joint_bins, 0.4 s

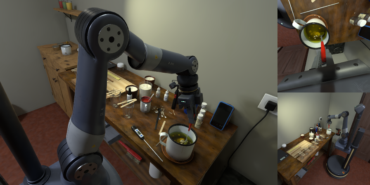R joints 11 21 88 -21 66 -101, 473 -157 192, 4 -34 -94, 99 13 0, 15. Torso joints 532. Base. Camera -37 -328 618, 61 58 -54, 71 -71 4

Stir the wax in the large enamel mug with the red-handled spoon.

115 104 158 126 127 143 19 128 128 128 128
